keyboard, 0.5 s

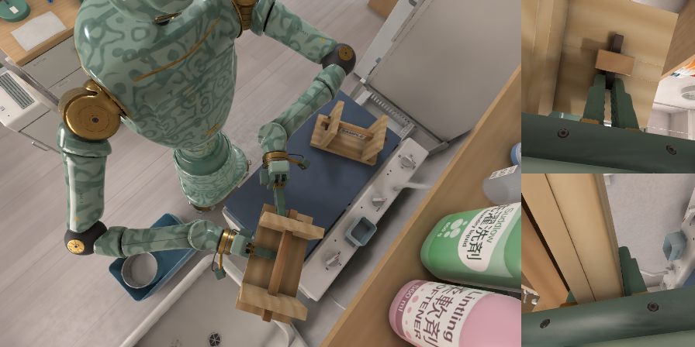R 94 691 -19, 96 0 -27, 0 100 0, 26. L 97 619 86, 8 2 -100, 0 -100 -2, 9. Base. Camera 1776, 7 95 29, 100 -7 0

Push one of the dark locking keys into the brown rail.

R> x10 L> z21
